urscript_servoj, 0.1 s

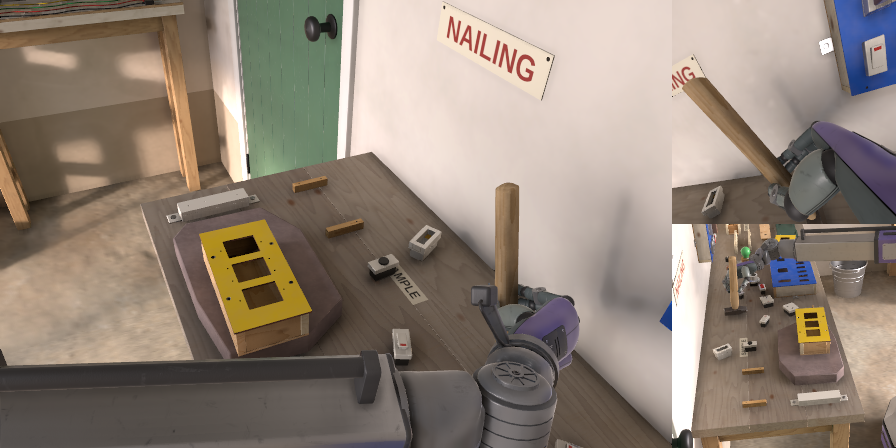R joints 19 85 273 70 -55 -16, 916 -96 128, 24 84 -49, 97 -22 10, 23, tips 14 27 122, 22 64 123, 4 66 122, -13 59 119, -28 60 108. Torso joints 586. Base. Camera 502 -407 601, 37 69 -62, 89 -45 3
servoj([0.3351, 1.4881, 0.273, 1.2140, -0.9521, -0.2709])
rq_move(193)
set_thumb([0.014, 0.027, 0.122])
set_index([0.022, 0.064, 0.123])
set_middle([0.004, 0.066, 0.122])
set_ring([-0.013, 0.059, 0.119])
set_little([-0.028, 0.060, 0.108])
set_torso([0.586])
set_base([0.000, 0.000, 0.0000])

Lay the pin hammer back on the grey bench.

servoj([0.3268, 1.5090, 0.271, 1.0810, -0.9011, -0.3007])
rq_move(234)
set_thumb([0.018, 0.058, 0.108])
set_index([0.020, 0.042, 0.116])
set_middle([0.005, 0.056, 0.119])
set_ring([-0.012, 0.058, 0.119])
set_base([0.000, 0.000, -0.0001])
